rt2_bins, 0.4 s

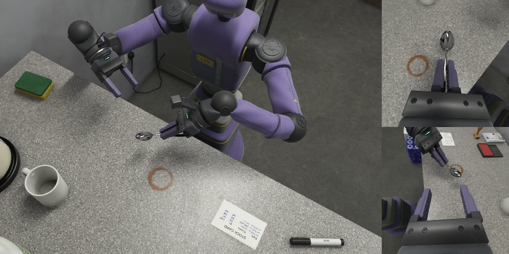R 415 -111 1069, 23 88 -41, 96 -13 26, 52. L 445 31 1002, 58 -61 -55, -78 -60 -16, 6. Camera 803 267 1786, -45 -21 -87, -50 86 6

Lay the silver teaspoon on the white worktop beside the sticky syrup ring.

0 147 157 104 108 120 152 71 130 136 131 139 116 71 228
